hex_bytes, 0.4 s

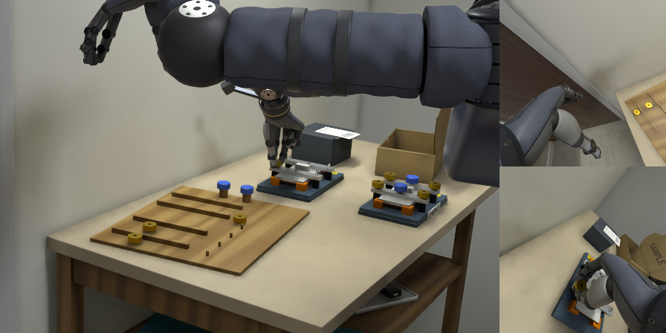R 88 519 1778, 0 100 1, 39 -1 92, 15, tips 12 30 124, 24 58 126, 6 63 125, -10 43 56, -22 42 51. L -165 222 1255, 0 100 0, 95 0 -30, 96, tips 15 12 123, 21 -106 124, 4 -106 125, -13 -107 122, -28 -104 102. Base. Camera 578, 2 29 96, 100 -6 0

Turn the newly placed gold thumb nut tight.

80080080080A7F5906FDC800800800800800800800800800800800800800800800800800800800800800000800800800800800800800800800800800800800800800800800800
